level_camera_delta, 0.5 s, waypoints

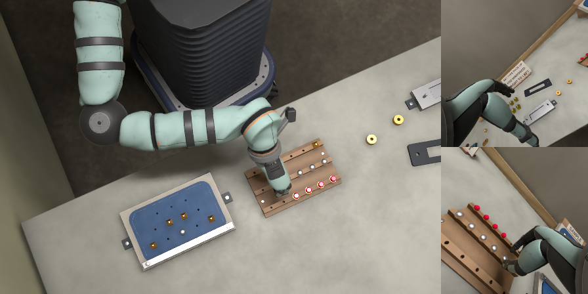R 116 1219 230, -1 100 0, 40 0 -92, 10, tips 13 23 104, 13 55 106, 5 36 62. L 424 970 523, 0 100 0, -54 0 84, 81, tips 13 10 103, 18 -89 104, 3 -90 105. Base. Camera 1265, 0 97 25, 100 0 0

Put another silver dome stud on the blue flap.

R500516500499500499497t500503500i500497500m500500500 L500500500500500500500 B500500500
